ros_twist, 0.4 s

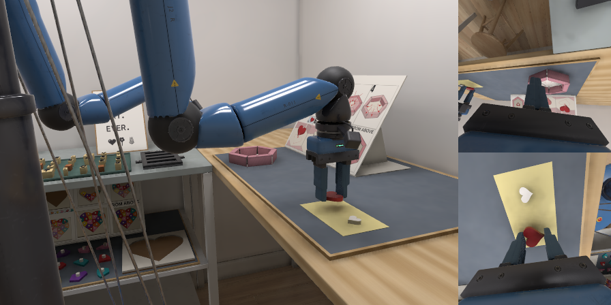R 311 -441 45, 0 0 -100, -71 70 0, 39. L 507 -9 103, 21 -53 -82, 93 36 0, 0. Base. Camera -394 -588 307, 85 47 -23, 48 -88 -4

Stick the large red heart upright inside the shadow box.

right_twist: {linear: {x: 0.153, y: 0.158, z: 0.047}, angular: {x: -0.02, y: 0.00, z: -0.57}}
right_gripper: {position: 0.033}
left_twist: {linear: {x: 0.000, y: 0.000, z: 0.000}, angular: {x: 0.00, y: 0.00, z: 0.00}}
left_gripper: {position: 0.000}
cmd_vel: {linear: {x: 0.000, y: 0.000}, angular: {z: 0.000}}
